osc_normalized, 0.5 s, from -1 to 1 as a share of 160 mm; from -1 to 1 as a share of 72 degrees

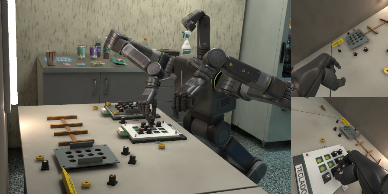R 348 39 58, -10 17 -98, 92 38 -3, 7, tips 15 31 124, 16 62 125, 7 45 62, -10 43 56, -22 42 51. L 452 371 186, 0 -1 -100, -100 0 0, 18, tips 15 -24 124, 15 -71 125, 6 -43 74, -10 -40 66, -21 -39 60. Base. Camera 1280 1332 568, -55 -80 -25, -83 55 6

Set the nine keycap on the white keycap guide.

[-0.004, -0.001, -0.004, 0.000, 0.000, 0.000, 1.00, 0.000, 0.000, 0.000, 0.000, 0.000, 0.000, 0.000, 0.000, 0.000, 0.000, 0.000, 0.000, 0.000, 0.000, 0.000, 0.000, -0.002, 0.001, 0.000, 0.000, 0.000, 0.62, 0.000, 0.000, 0.000, 0.000, 0.000, 0.000, 0.000, 0.000, 0.000, 0.000, 0.000, 0.000, 0.000, 0.000, 0.000, 0.000, 0.000, 0.000]
